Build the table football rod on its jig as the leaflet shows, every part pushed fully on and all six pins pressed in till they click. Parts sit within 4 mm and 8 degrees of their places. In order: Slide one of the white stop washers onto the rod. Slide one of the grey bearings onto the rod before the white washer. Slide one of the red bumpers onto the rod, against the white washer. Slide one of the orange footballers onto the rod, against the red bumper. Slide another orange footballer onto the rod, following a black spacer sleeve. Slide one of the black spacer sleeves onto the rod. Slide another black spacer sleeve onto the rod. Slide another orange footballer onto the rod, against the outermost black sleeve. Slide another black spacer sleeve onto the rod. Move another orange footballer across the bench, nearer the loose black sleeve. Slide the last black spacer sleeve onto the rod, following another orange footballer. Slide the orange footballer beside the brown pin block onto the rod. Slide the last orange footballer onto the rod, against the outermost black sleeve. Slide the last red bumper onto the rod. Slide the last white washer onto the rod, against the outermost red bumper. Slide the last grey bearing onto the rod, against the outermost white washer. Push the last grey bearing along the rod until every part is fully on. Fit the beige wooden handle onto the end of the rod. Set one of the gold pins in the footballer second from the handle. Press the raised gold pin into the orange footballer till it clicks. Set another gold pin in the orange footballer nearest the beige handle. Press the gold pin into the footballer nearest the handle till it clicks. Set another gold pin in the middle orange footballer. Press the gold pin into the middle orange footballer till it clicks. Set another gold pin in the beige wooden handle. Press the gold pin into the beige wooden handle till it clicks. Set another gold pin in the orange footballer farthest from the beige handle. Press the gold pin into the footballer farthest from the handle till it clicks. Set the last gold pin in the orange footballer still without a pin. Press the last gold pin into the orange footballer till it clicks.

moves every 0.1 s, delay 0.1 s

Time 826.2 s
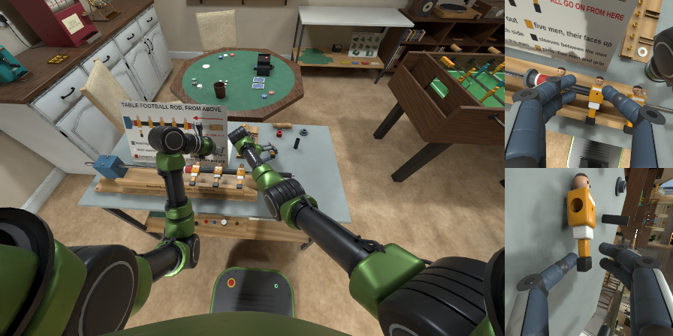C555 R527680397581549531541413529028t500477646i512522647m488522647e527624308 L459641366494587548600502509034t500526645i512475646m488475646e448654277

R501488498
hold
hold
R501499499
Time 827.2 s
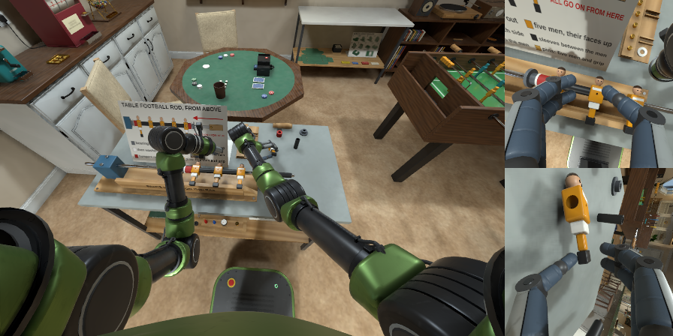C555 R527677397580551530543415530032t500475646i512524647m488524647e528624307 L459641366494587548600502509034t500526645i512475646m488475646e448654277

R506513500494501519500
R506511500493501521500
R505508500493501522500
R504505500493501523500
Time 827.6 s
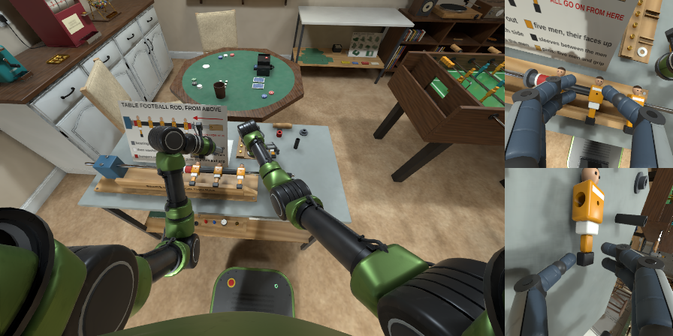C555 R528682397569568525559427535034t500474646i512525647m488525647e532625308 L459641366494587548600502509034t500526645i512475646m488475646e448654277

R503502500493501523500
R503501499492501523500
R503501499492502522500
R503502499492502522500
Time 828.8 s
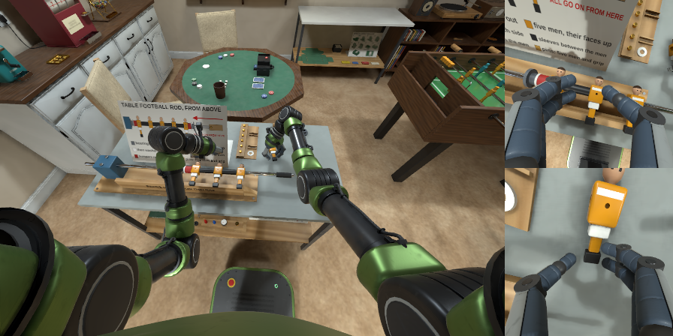C555 R529682397504600501591496542034t500474646i512525647m488525647e552620317 L459641366493587548600502509034t500526645i512475646m488475646e448654277

R503484499
R502491499500500501500
hold
hold
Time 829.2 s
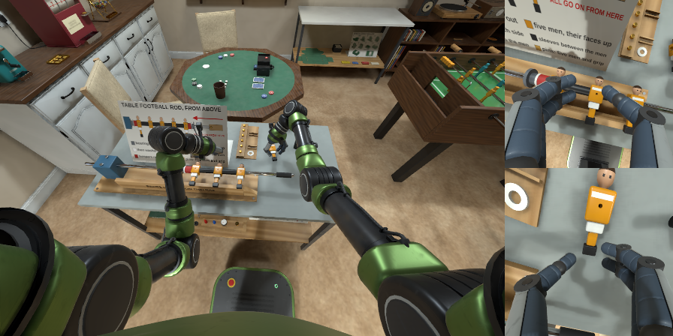C555 R531677397500600500591500541034t500474646i512525647m488525647e553619318 L459641366493587548600502509034t500526645i512475646m488475646e448654277

hold
R503498501501502500500 L507502502499500500500
R507495503502505500500 L515506506498500500500
R514492508503509500500 L527512513497500499500
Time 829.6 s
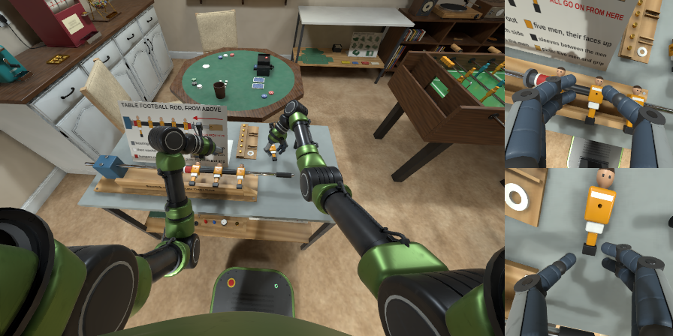C555 R531677398500600500591500541034t500474646i512525647m488525647e554619318 L459641366493587548600502509034t500526645i512475646m488475646e448654277

R520489512504513500500 L538518519495500499500
R526487516505517499500 L551524526494500498500
R531484518507521499500 L560528530493499498500
R534483520508523499500 L565531532492499498500
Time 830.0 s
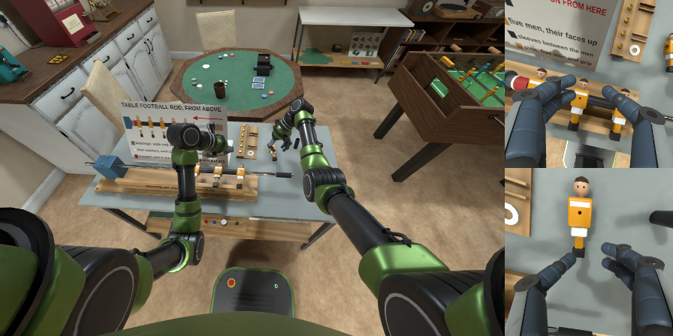C555 R536674402500600504596498528034t500474646i512525647m488525647e557620318 L470647372494590543600502509034t500526645i512475646m488475646e451653281

R535483521509524500500 L567532532492499498500
R535485522509524500500 L568532532493499498500
R535489521510524500500 L568532532493499498500
R534493521510524500500 L569532532493499498500
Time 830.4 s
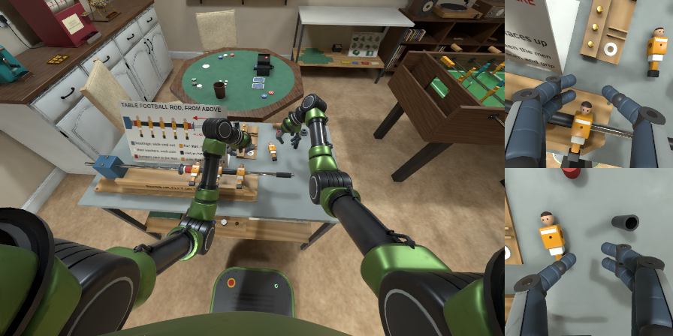C555 R548668409503599513600497501034t500474646i512525647m488525647e561622316 L492658383495594534599501511034t500526645i512475647m488475646e459649289

R532497519509522500500 L568532532493499498500
R526500516508518501500 L565530530494499498500
R519502512506514500500 L560528527495499499500
R511502506504508500500 L549522522496498499500
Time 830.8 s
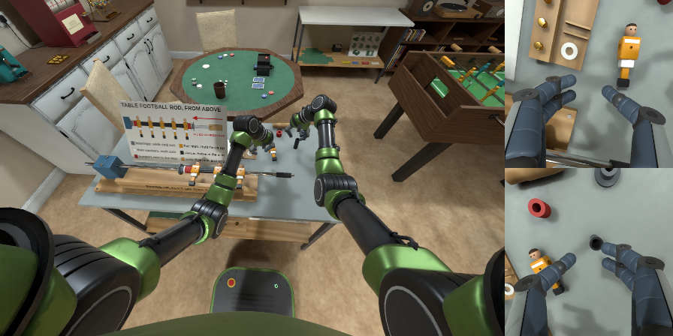C555 R559667417507597521597499475034t500474646i512525647m488525647e565624314 L515669394496597525599501512034t500526645i512475647m488475646e469640300

L537517516
R501499499501501500500 L521509509499499499500
hold
hold
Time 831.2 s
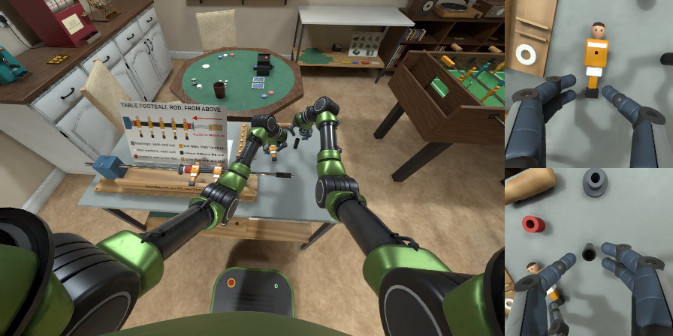C555 R562668418508597524595500468034t500474646i512525647m488525647e565625313 L529676400496598521599501514034t500526645i512475646m488475646e477631308

hold
hold
hold
R499499499
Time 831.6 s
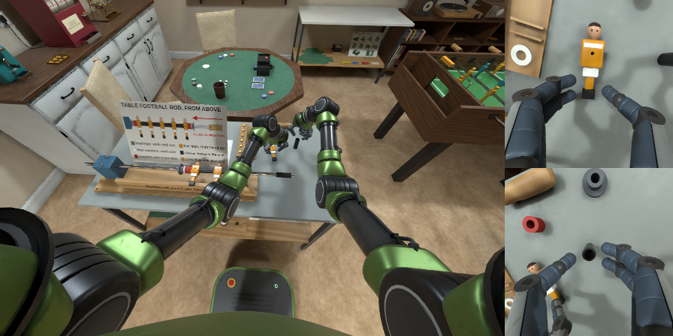C555 R562668418508597524595500468034t500474646i512525647m488525647e566625313 L530676401497598521599501514034t500526645i512475646m488475646e478631308

R498499499
R497499498
hold
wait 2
R499506499 L499507499500500499500
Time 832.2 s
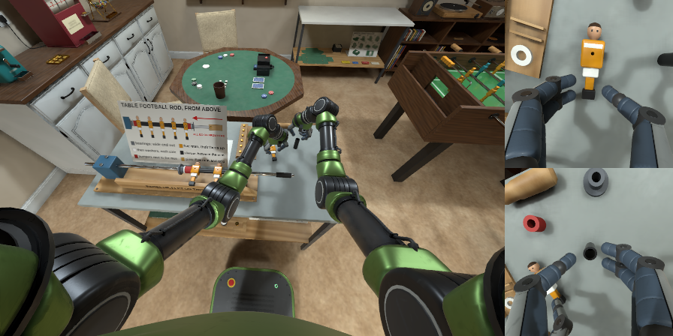C555 R561668418508597524595500468034t500474646i512525647m488525647e565625313 L530676401497598521599500514034t500526645i512475646m488475646e477631308

R499514499501499500500 L499514499
R499524499 L499521499
R499529498 L499521499
R499527498500500500500 L499518499
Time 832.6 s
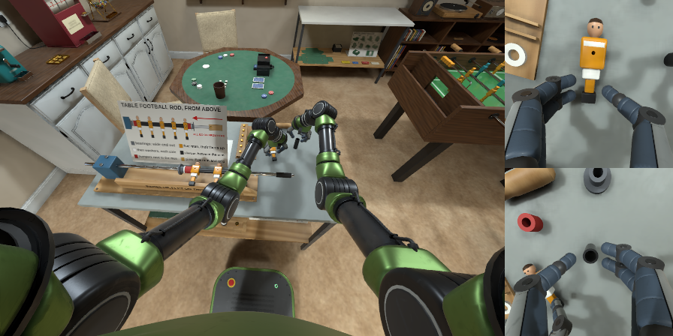C555 R561673418508597525595500469034t500474646i512525647m488525647e565626313 L530681401497598521599500514034t500526645i512475646m488475646e477631308

R499522498 L499514498
R499512499 L499508498
hold
hold
